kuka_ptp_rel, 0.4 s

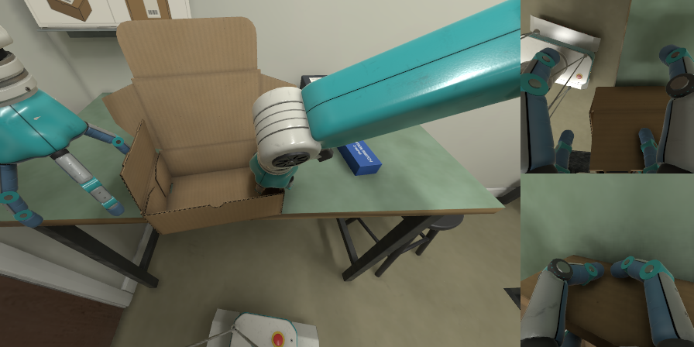R joints 69 10 -99 83 38 -64 -46, 428 28 826, 45 9 -89, -81 47 -36, 12, tips 0 -14 120, 14 0 120, 0 11 119, -11 0 119. L joints 32 63 -52 135 -117 92 134, 286 272 935, -1 1 -100, 46 89 0, 124, tips 0 70 123, 66 0 125, 0 -67 124, -64 0 125. Torso joints 550. Base. Head 8 48. Camera 153 11 1143, 66 9 -74, 14 -99 0

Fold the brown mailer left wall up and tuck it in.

R: GRIP(0.0)
L: PTP_REL {A1 2.70, A2 -3.93, A3 -0.73, A4 -3.67, A5 0.13, A6 1.55, A7 -0.07}
L: GRIP(111.6)
L: SET_thumb({thumb_x 0.0, thumb_y 11.2, thumb_z -2.3})
L: SET_index({index_x 22.6, index_y 0.0, index_z -4.5})
L: SET_middle({middle_x 0.0, middle_y -21.4, middle_z -3.9})
L: SET_ring({ring_x -24.2, ring_y 0.0, ring_z -4.6})
